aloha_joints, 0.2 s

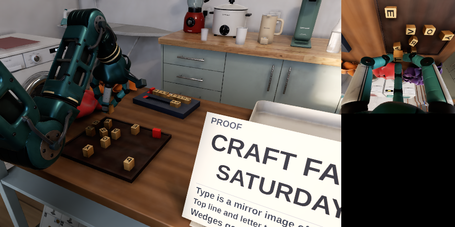R joints -9 17 119 -9 -100 -141, 487 93 94, 4 31 -95, -88 46 11, 18, tips 0 -20 152, 17 10 152, -11 6 150. Torso joints 689. Base. Camera 1 -355 406, 79 39 -47, 45 -89 2
[-0.162, 0.292, 2.081, -0.157, -1.740, -2.454, 0.12, 0.000, -0.020, 0.152, 0.017, 0.010, 0.152, -0.011, 0.006, 0.150, 0.689, 0.000, 0.000, 0.000]

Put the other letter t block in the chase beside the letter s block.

[-0.090, 0.404, 1.877, -0.138, -1.602, -2.465, 0.02, 0.000, -0.014, 0.150, 0.012, 0.006, 0.149, -0.010, 0.006, 0.149, 0.689, 0.000, 0.000, 0.000]
